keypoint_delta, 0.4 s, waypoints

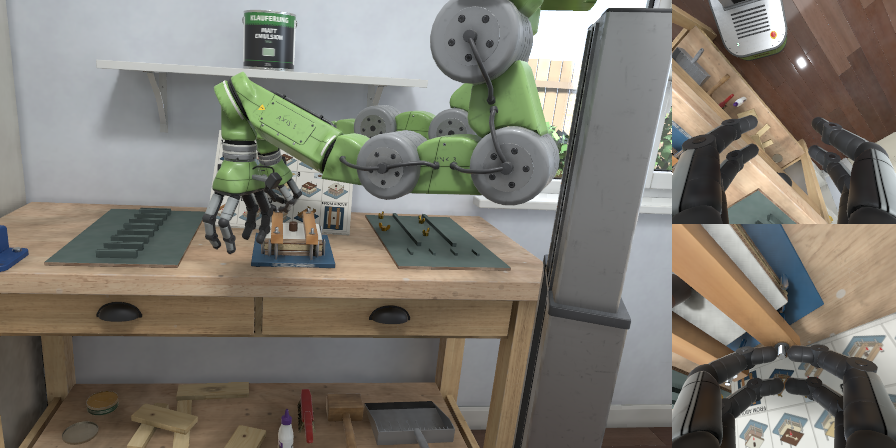R -129 356 1407, 19 93 32, -87 0 50, 9, tips 18 -14 131, 18 11 131, -18 8 128, -18 -8 129. L -162 299 932, 0 100 1, -56 1 -83, 60, tips 18 38 147, 18 -38 147, -18 -38 146, -18 38 146. Base. Camera 1323, 2 27 96, 100 -6 0

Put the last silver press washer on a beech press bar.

R500501500509500495490500505t500493500i500507500m500508501r500491501 L500500500497500496502500504i500500500m500500500r500500500 B500500500
